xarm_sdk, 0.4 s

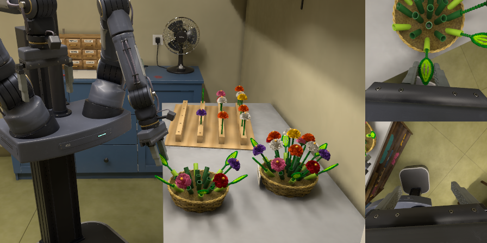R 389 -218 1203, 0 0 -100, 0 -100 0, 110. L 453 119 910, 33 12 -94, 34 -94 0, 33. Base. Camera 1312 -613 1512, -67 64 -38, 69 73 2
right.set_servo_cartesian([389.0, -218.3, 1203.3, -180.0, 0.1, -0.1])
right.set_gripper_position(850)
left.set_servo_cartesian([453.0, 118.7, 909.7, 179.9, -20.3, 19.9])
left.set_gripper_position(251)
base.move(0.0, 0.0, 0.0)

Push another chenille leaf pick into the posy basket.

right.set_servo_cartesian([389.7, -217.5, 1203.4, -180.0, 0.1, -0.1])
left.set_servo_cartesian([453.5, 118.9, 908.0, 179.8, -20.2, 19.8])
left.set_gripper_position(328)
